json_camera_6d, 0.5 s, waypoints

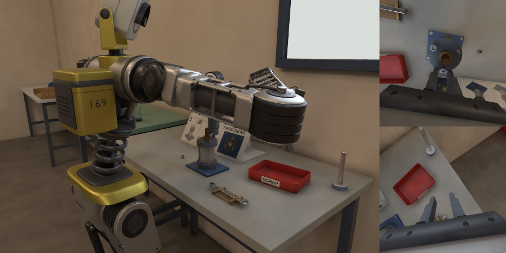R 281 54 820, 41 84 35, 28 25 -93, 32. L 97 18 1131, 2 96 27, -55 -21 81, 21. Base. Camera 473, -2 -96 -26
{"right": {"position": [0.281, 0.054, 0.820], "rotation": [0.869, -0.476, 0.134, 0.279, 0.249, -0.928], "gripper": 0.032}, "left": {"position": [0.097, 0.018, 1.131], "rotation": [-0.832, 0.163, -0.530, -0.554, -0.211, 0.805], "gripper": 0.021}, "base": [0.000, 0.000, 0.000]}

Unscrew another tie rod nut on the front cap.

{"right": {"position": [0.281, 0.054, 0.820], "rotation": [0.869, -0.476, 0.135, 0.280, 0.248, -0.927], "gripper": 0.032}, "left": {"position": [0.097, 0.027, 1.133], "rotation": [-0.993, 0.049, -0.104, -0.113, -0.262, 0.959], "gripper": 0.021}, "base": [0.000, 0.000, 0.000]}
